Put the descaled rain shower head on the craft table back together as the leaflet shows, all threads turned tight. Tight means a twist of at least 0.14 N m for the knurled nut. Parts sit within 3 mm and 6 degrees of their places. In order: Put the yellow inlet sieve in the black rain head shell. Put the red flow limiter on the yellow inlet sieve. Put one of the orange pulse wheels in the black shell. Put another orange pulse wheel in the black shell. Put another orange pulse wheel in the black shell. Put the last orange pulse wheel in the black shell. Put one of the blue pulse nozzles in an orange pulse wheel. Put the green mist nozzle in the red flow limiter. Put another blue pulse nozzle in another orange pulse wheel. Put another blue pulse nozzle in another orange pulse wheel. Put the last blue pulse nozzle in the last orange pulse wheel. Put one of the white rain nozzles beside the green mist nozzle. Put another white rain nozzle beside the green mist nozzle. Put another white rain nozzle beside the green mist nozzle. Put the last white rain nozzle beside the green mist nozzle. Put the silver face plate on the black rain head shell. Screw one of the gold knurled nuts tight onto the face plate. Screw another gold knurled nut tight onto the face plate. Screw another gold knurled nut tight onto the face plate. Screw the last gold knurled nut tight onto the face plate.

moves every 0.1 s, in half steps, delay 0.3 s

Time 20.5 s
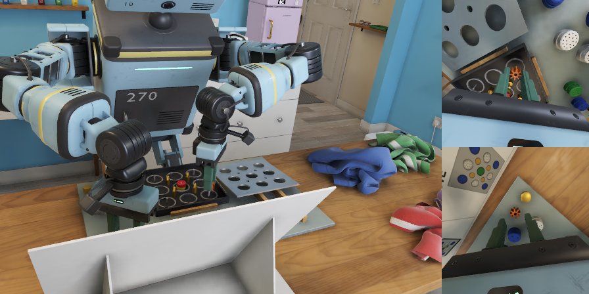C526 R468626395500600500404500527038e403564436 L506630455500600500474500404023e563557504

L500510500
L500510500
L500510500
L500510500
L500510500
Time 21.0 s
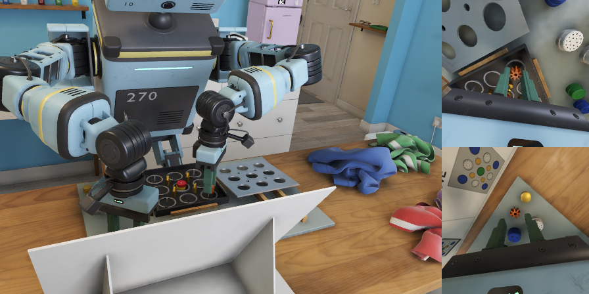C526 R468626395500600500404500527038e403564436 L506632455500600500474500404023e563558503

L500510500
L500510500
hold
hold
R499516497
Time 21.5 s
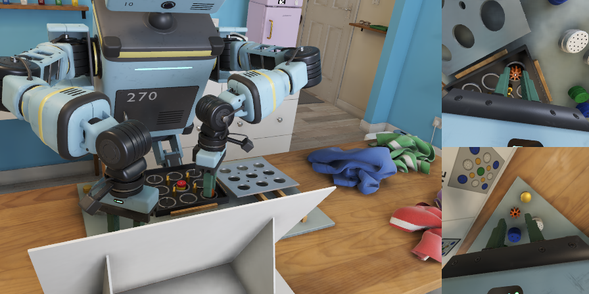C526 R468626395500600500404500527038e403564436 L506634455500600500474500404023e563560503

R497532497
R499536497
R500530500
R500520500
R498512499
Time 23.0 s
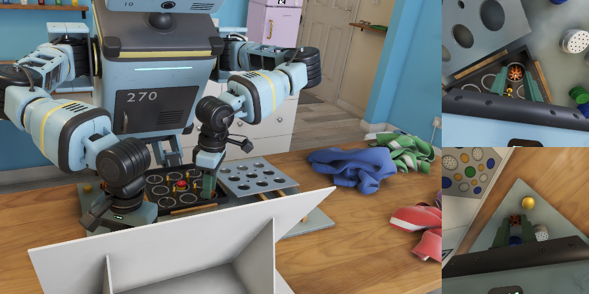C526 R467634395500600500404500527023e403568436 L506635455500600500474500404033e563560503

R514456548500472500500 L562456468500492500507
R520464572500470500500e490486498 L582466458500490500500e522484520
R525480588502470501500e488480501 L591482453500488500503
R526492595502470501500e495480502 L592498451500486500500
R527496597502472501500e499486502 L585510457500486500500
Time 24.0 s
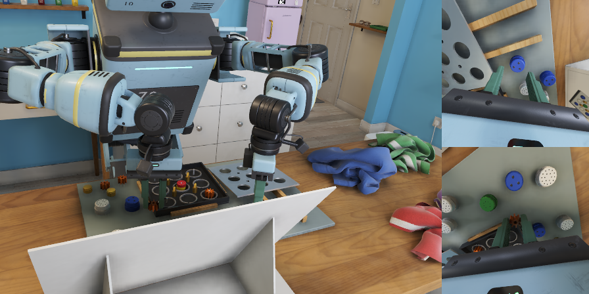C526 R476624428500600500402500481023e400560436 L536627440499600500489500401046e569559508

R510516533503480499500
R503510512
hold
R500500500 L500500500
hold
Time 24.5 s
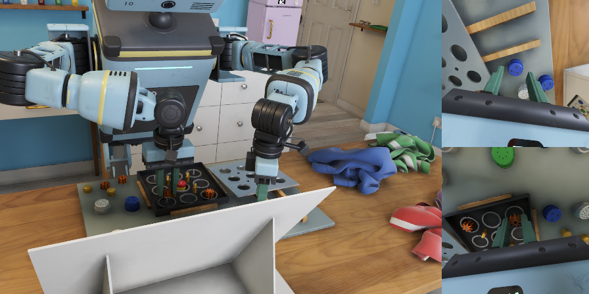C526 R480627444500600500408500460023e405561436 L536628439500600500491500400046e569560508

hold
R500502500
R500506500
R500508500
R500508500
R500510500
R500510500
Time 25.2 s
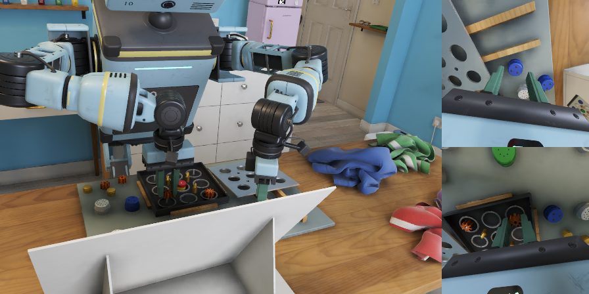C526 R481628444500600501409500459023e405561436 L536628439500600500491500400046e569560508

R500510500
R502510501
R502510501
R500510500
R500510500
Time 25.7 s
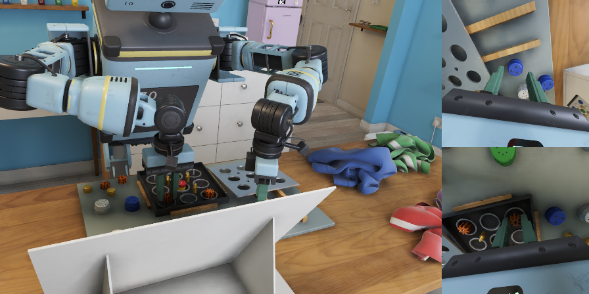C526 R481631444500600501409500459023e405563436 L536628439500600500491500400046e569560508

R500508500
R500506500
hold
hold
R498502499499500502510
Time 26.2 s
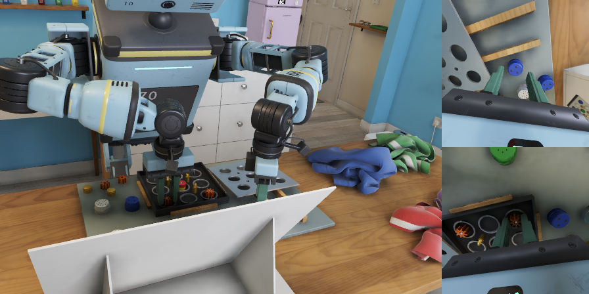C526 R481633444500600501409500459023e406564436 L536628439500600500491500400046e569560508

hold
R500500500
hold
R500494500
R500488500
R495478502501494498500
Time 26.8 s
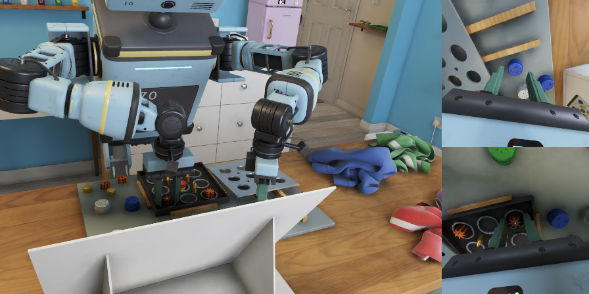C526 R481633444499600500409499459033e406564436 L536628439500600500491500400046e569560508

R482466505501486498500
R464462512500476500500
R445468520500468500500
R433478523500464500503e435482504
R428486525502464501500e430486506
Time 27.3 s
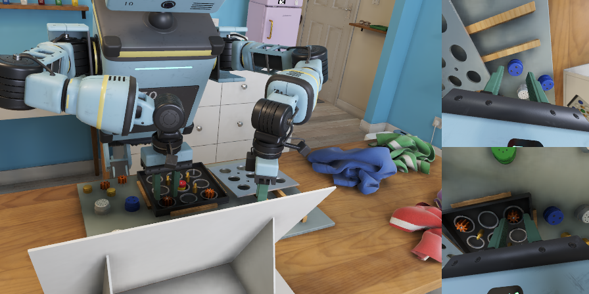C526 R479629445500600500411500455033e403562436 L536628439500600500491500400046e569560508

R427492527502462501500
R428496525502462501500
R426498524502464501500
R425502526502464501500
R430508524500464500503
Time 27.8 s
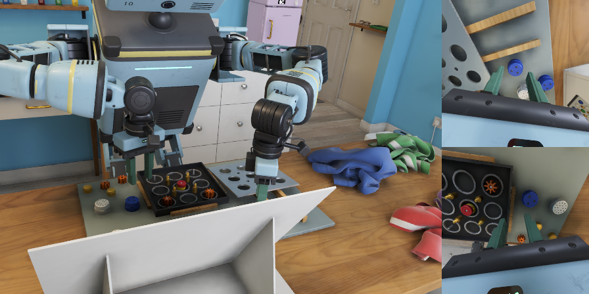C526 R461623451500600500431500428036e386559437 L536628439500600500491500400046e569560508

R440512522499464502500
R456514515501466503500
R476514509502472501500e476504509
R489510504500482500500e489496504
R497504501500492500500e499498502
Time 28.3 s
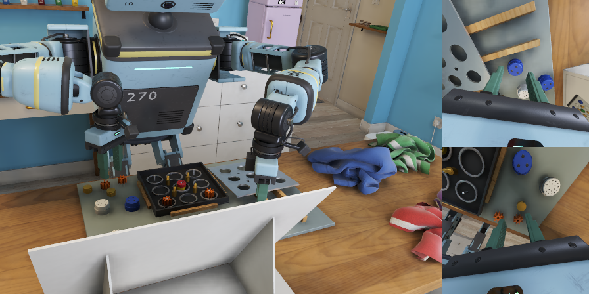C526 R442624457500600499459500409039e367561442 L536628439500600500491500400046e569560508

hold
hold
hold
R498516499
R498532499
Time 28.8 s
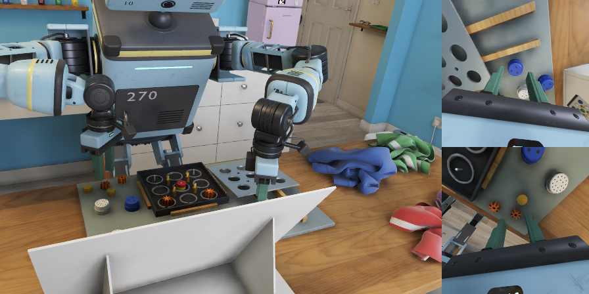C526 R439626458500600500473500404039e364562444 L536628439500600500491500400046e569559508

R498534499
R500528500
R500520500
R500512500
hold
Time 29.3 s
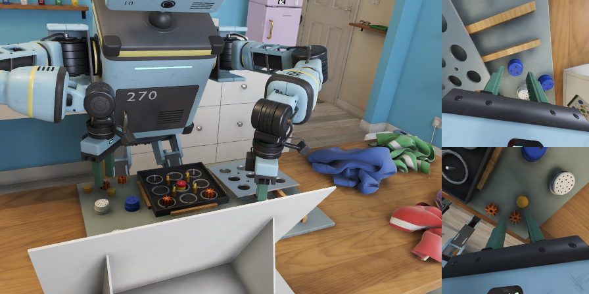C526 R439631458500600500473500404039e364564443 L536628439500600500491500400046e569559508

R500502500
R500500500500500500473
R500500500
hold
hold
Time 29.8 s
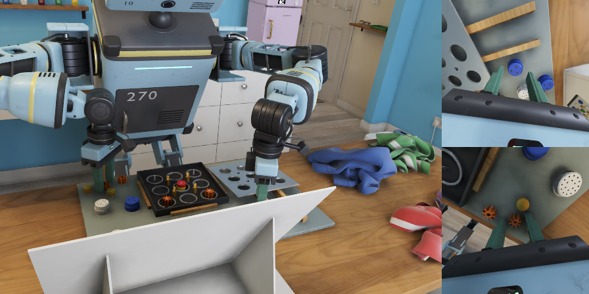C526 R439635458500600500473500404039e365566443 L536628439500600500491500400046e569559508

R500498500
R500490500
R504480502500502500500
R517466505500510500500
R535456511500518500500
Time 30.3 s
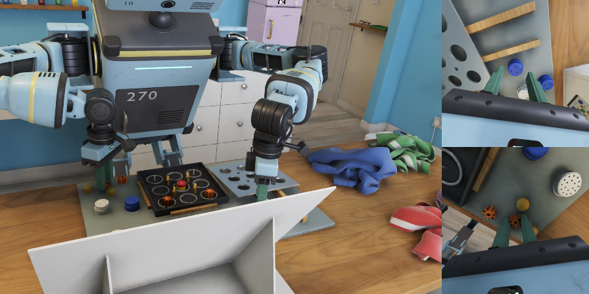C526 R439634458500600500473500404023e365566443 L536628439500600500491500400046e569559508

R557462519500526500500e567470477
R574474526499534502500
R580486531499536502500
R581496529498536499500
R575506529499536497500
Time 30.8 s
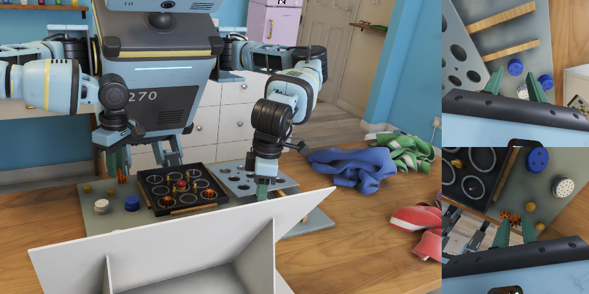C526 R446626461500600500461500408023e372561440 L536628439500600500491500400046e569560508

R564512524501536498500e577498495
R541516516501530498500
R521516507498524499500
R507510503
R502504501500504500500
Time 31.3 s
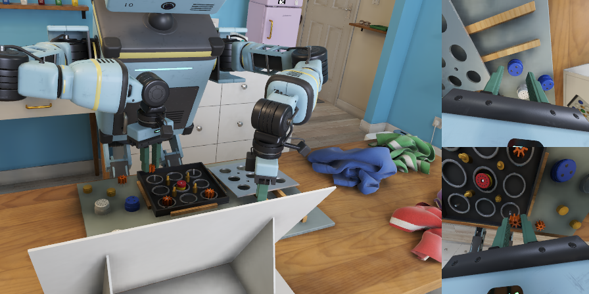C526 R467626469499600500430500428023e398559436 L536629439500600500491500400046e569560508

hold
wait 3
R498502499
R497506501
R499510502
R500510500
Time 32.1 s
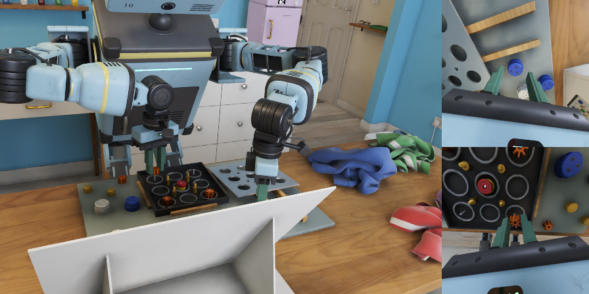C526 R469628469500600500425500434023e401560436 L536628439500600500491500400046e569560508

R500510500
R500510500
R500510500
R500510500
R500510500
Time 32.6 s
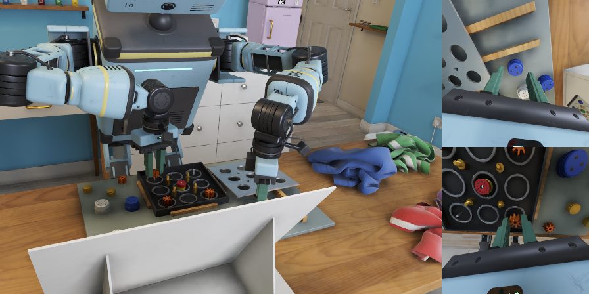C526 R469630470499600500425500434023e401561436 L536628439500600500491500400046e569560508

R500510500
R500510500
hold
hold
R500500500
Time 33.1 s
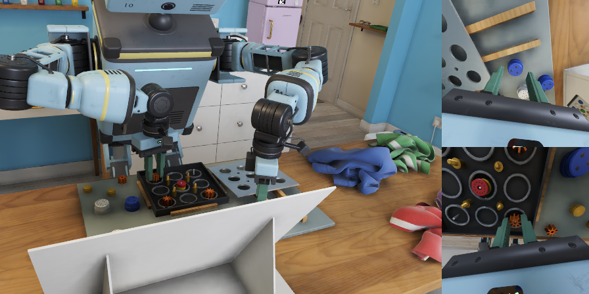C526 R469633470500600500425500434023e401563436 L536628439500600500491500400046e569560508

hold
R500500500500500500510
hold
hold
hold
R500498500
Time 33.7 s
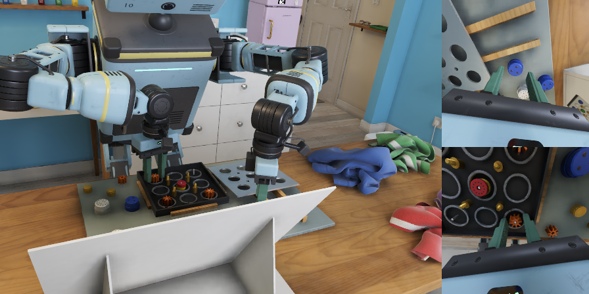C526 R469633470500600500425500434033e402563436 L536628439500600500491500400046e569560508

R500486500
R494470499500502500503
R469454495500512500500
R440450491501522498505
R417468490500526500500e406482511
R413494490500524500500e405494517
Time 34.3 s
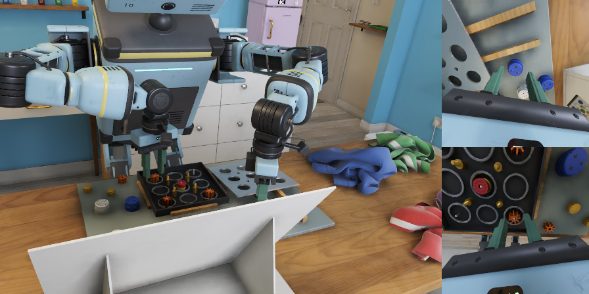C526 R468630469500600500424500435033e401562436 L536628439500600500491500400046e569560508

R436514491500522500500
R465522495502516501500
R487512499501510503500
R496504500
hold
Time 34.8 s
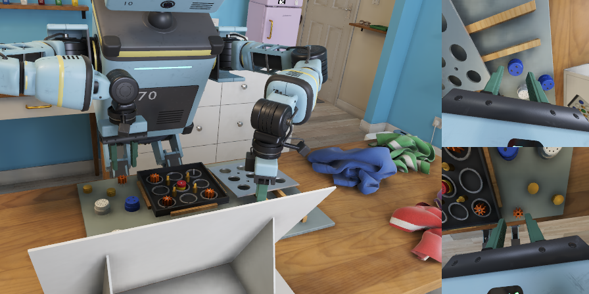C526 R449625467501600500412500453038e379559439 L536628439500600500490500400046e569560508

hold
R501516498
R501532498
R500536500
R500528500
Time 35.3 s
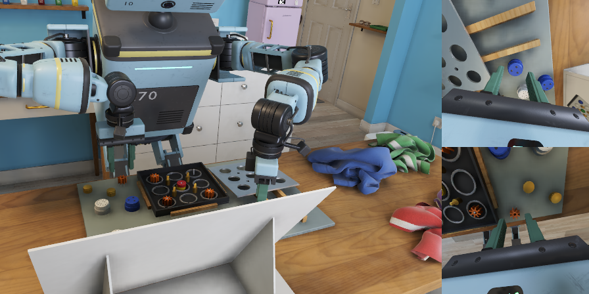C526 R448627467500600500410500456038e377560439 L536628439500600500491500400046e569560508

R500520500
R500512500
R500506500
hold
hold
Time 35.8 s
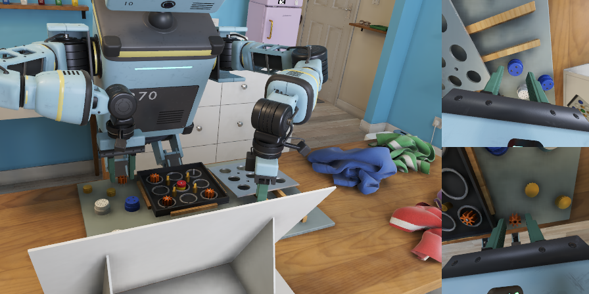C526 R448634467499600500410500456038e378565438 L536628439500600500491500400046e569560508

R500500500500500500474
hold
hold
hold
R500496500
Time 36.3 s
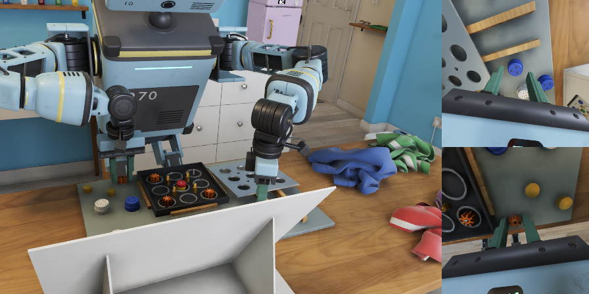C526 R448635467500600500410500456024e378565438 L536628439500600500491500400046e569560508

R500486500
R506474501
R525458507e528470495
R548450515e554462491
R572456521500502500500e580470487
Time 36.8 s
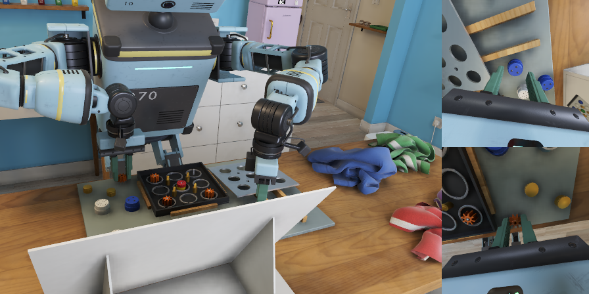C526 R448633467500600500410500457022e378564439 L536628439500600500491500400046e569560508

R585468525e595476492
R590484529e603490495
R594490529e606492503
R594498529499502497500
R594506531
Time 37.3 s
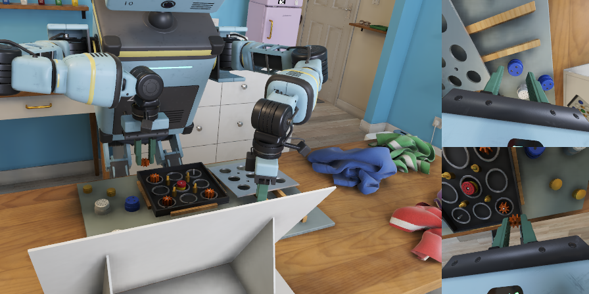C526 R464622472499600500410499457022e394557437 L536629439500600500491500400046e569560508

R586516527
R577522523
R550524516500502500500
R525524507
R508514501
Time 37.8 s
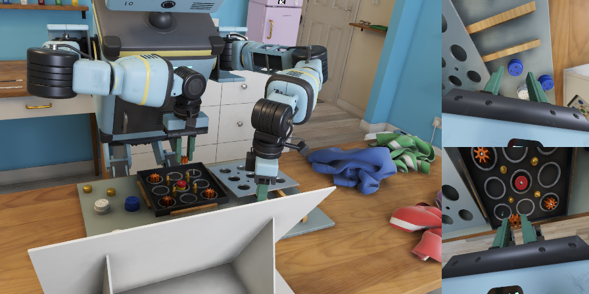C526 R489624479500600500409500458022e422557439 L536628439500600500491500400046e569560508

hold
hold
hold
R500502500
R500504500
R500506500
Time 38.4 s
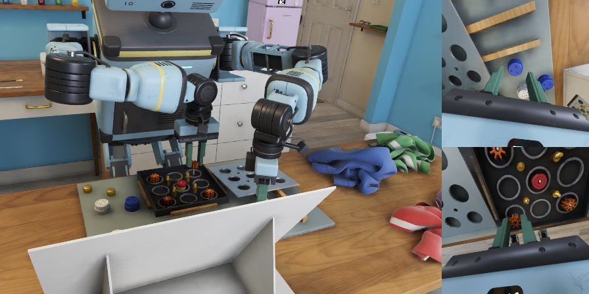C526 R494627481500600500409500459022e429561442 L536628439500600500491500400046e569560508

R498508499
R498510499
R500510500e502498501
R500510500
R500508500
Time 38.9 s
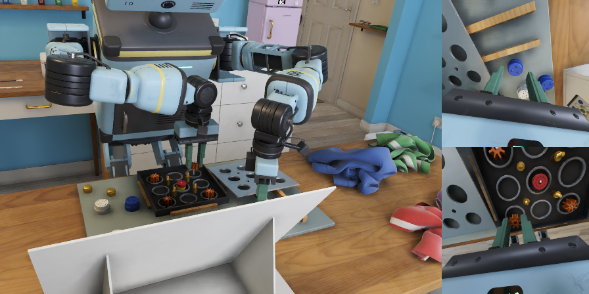C526 R494629481500600500409500459022e430561442 L536628439500600500491500400046e569560508

R500510500
R500510500
R500510500
R500510500
R500508500
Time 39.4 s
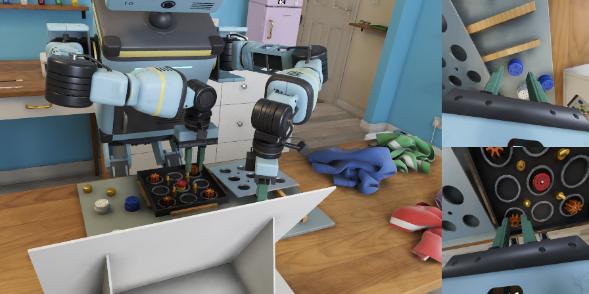C526 R494632481500600500409500459022e430562442 L536628439500600500491500400046e569560508

hold
hold
hold
L498510499
L498520499
L497526501
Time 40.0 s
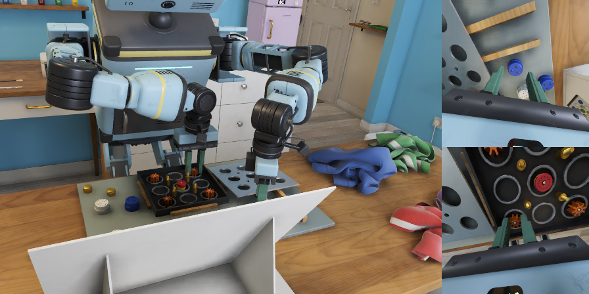C526 R494633481500600500409500459022e430563442 L536628439500600500491500400046e569560508

L500522500
L500516500
L500512500
L500506500
hold
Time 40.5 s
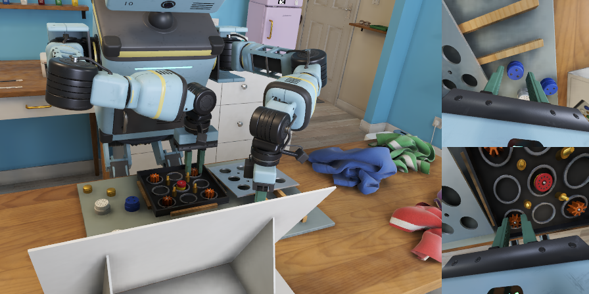C526 R494633481500600500409500459022e430563442 L536633439500600500491500400046e568562507

R500500500498500499510 L500500500500500500474
hold
hold
hold
R500498500
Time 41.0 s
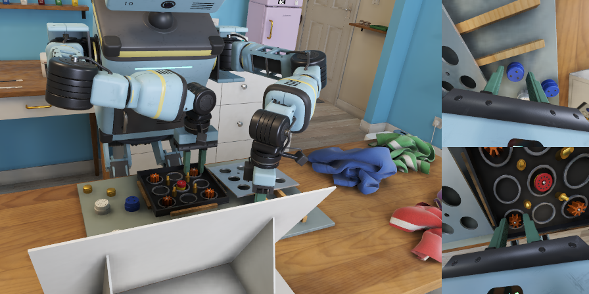C526 R494633481500600500409500459030e430563442 L536635439500600500491500400046e568563507

R500484500
R501464498
R496438494
R488424484502500501504 L500496500
R464446453 L500486500500508500500
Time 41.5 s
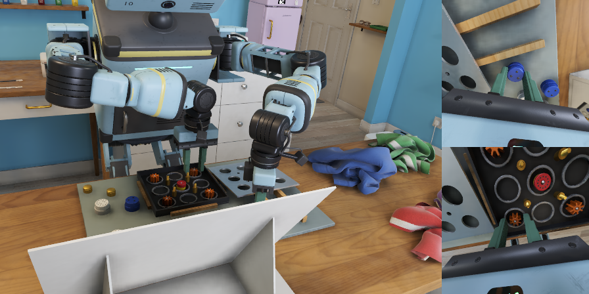C526 R494631481500600500409500459032e430562442 L536635439500600500491500400031e568563507

R441480426500500500504 L497474503500516500500
R431494408500500500500 L482460516500522500500
R435498405e405498486 L465452535500528500500e510464513
R442500404 L449458552500530500500
R449502399499500502505 L439470563502530501500
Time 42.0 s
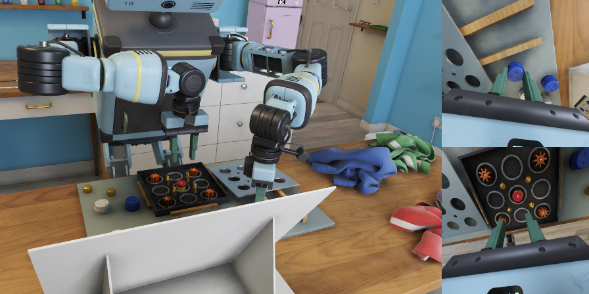C526 R487619472500600500409500459040e418556439 L536632440500600500485500401031e569562507

R464506394 L433482567502530501500
R482506392 L431488568502530501500e498480504
R513508396500500500500 L430494570502530501500
R544512406 L430498570502530501500
R570520422e581510501 L431504568500530500500
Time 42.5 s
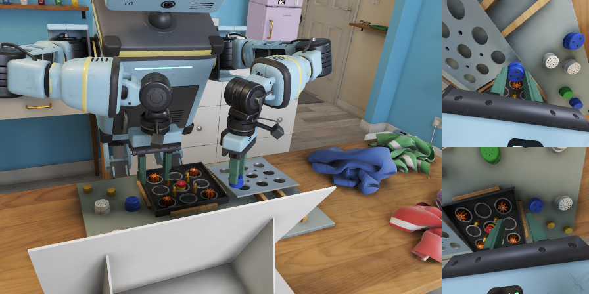C526 R473619444500600500409500459045e397558436 L522622453500600499459500409031e571555511

R581524442e592512506 L432510568500530500500
R563524467 L437516564502528501500
R538524484 L443520555502528501500
R516516494 L461524538502524501500
R505506498 L481520518500520500500
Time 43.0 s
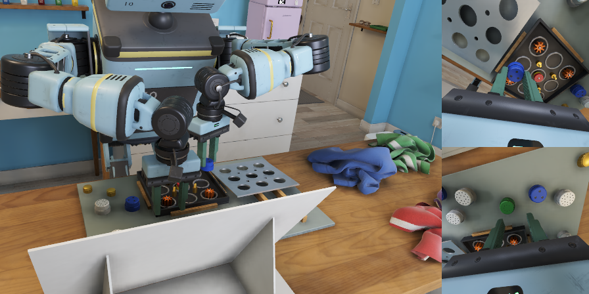C526 R487623420500600501409500459045e410562437 L501622474500600499433500426031e569552509

L492514508
hold
hold
hold
hold
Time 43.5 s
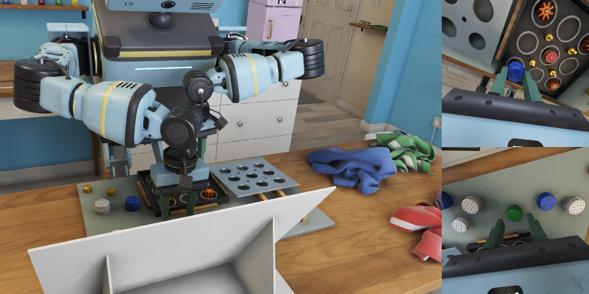C526 R490626419500600500409500459045e416564437 L494627481500600500421500439031e565555505

L500502500
L500506500
L500508500
L500510500
L500510500
L500510500e496496498
L500510500e496496498
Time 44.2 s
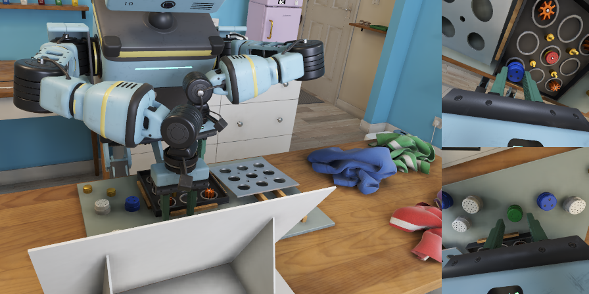C526 R490626419500600500409500459045e416564437 L494628481500600500421500438031e565555505

L500510500e501506498
L502510501e501510498
R502500501 L501510498e501506498
L500512500
L500506500
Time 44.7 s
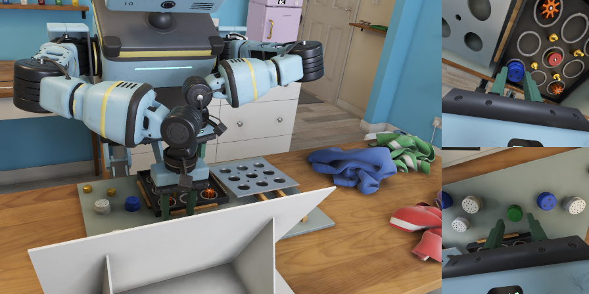C526 R490626419500600500409500459045e416564437 L494631481500600500421500438031e564556505

hold
hold
R501512498
R501522498
R501524498
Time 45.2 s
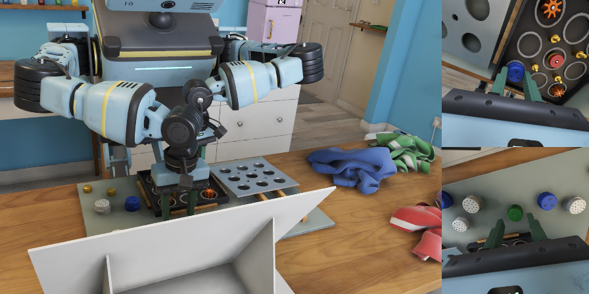C526 R490626419500600500409500459045e416564437 L494633481500600500421500438031e564557504

R501520498
R500516500
R500512500
hold
hold
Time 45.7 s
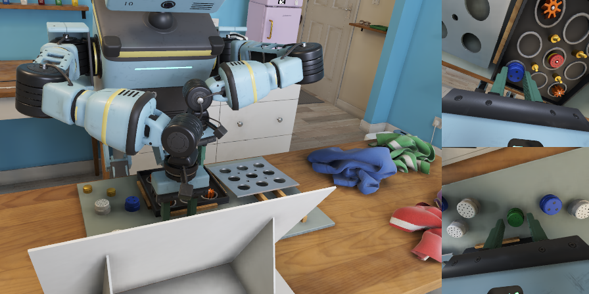C526 R490631419500600500409500459045e416566437 L494633481500600500421500438031e564557504

R500500500500500500475 L500502500500502500510
L500502500500502500509
L500500500500500500500
hold
L500496500
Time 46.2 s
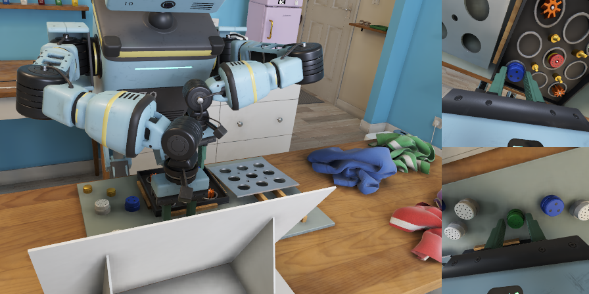C526 R490632419500600500409500459041e416567437 L494633481500600500421500439035e564557504

L503486499
L511472496
L543464486500502500500
R500498500 L576466477500504500503
R500486504 L596472466500508500500
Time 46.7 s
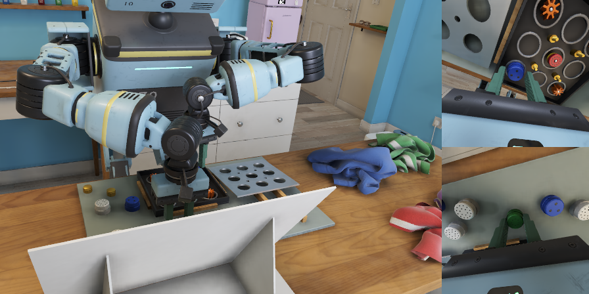C526 R490632419500600500409500459031e416567437 L494632481500600500421500439040e565557505

R500472515 L601480459500510500500e547494552
R497462540 L599486450503510499500e533496539
R495460570 L590490439501508498500
R495466590 L579494426500508500500
R495474601 L568494412500510500503
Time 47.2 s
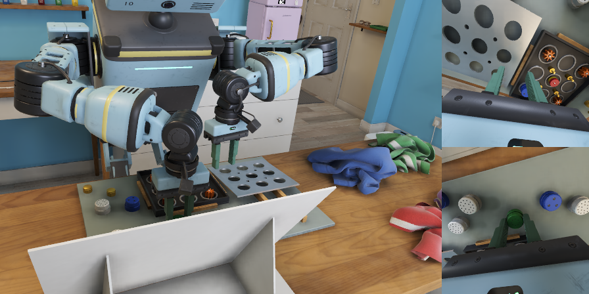C526 R490629420500600500409500459031e416566437 L514624474500600500418499443043e576554517

R495484605e499478502 L544500401501510498500e468508459
R495492605 L524504392499510497500e449508442
R494500602 L501506389498510499500e433514433
R496506592 L485510391498510499500
R499516556 L475514399498510499500
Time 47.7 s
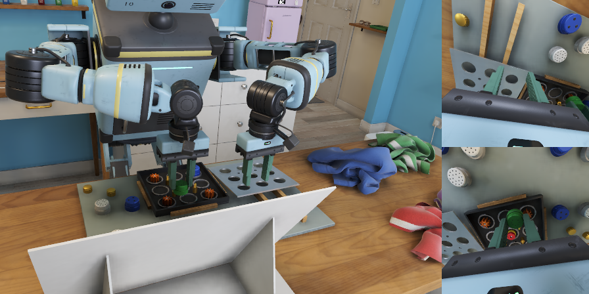C526 R489621444500600500409500459031e412559437 L534622452499600501413500450046e576556515

R499524522 L468518409498508499500
R498520504 L472520431498508499500
L480522456498506499500
L488516477498504499500
hold
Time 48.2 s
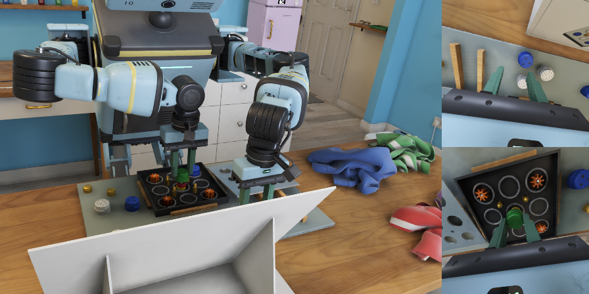C526 R487625463500600500409500459031e416559438 L530626423499600501409500459046e554563497

L496502498
R500500500
hold
R500502500
R500506500
R500508500
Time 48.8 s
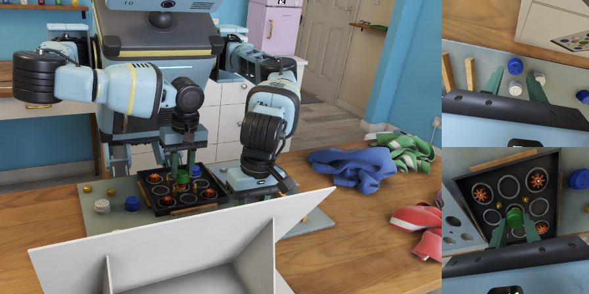C526 R487625463500600500409500459031e416560438 L528628419500600500408500461046e546566493

R500510500
R500510500
R500510500
R500510500
R500510500
